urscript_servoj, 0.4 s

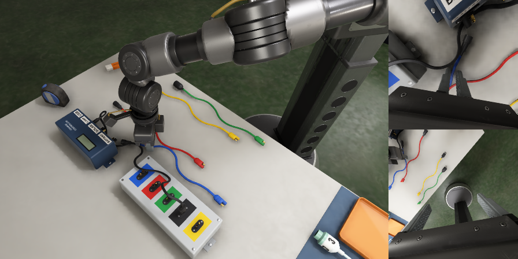R joints 147 -8 -133 100 -28 48 -157, 457 4 337, 0 0 -100, 0 -100 0, 110. L joints 90 14 -126 51 -60 22 -59, 657 264 13, 0 0 -100, -21 -98 0, 15. Torso joints 777. Camera 648 705 660, -16 -58 -80, -98 22 3
servoj([2.5696, -0.1359, -2.3209, 1.7527, -0.4913, 0.8297, -2.7398]) # right
rq_move(0) # right
servoj([1.5623, 0.2445, -2.2077, 0.8887, -1.0456, 0.3827, -1.0365]) # left
rq_move(221) # left
set_torso([0.777])

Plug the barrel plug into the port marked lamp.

servoj([1.5609, 0.2443, -2.2086, 0.8876, -1.0441, 0.3821, -1.0362]) # left
rq_move(240) # left
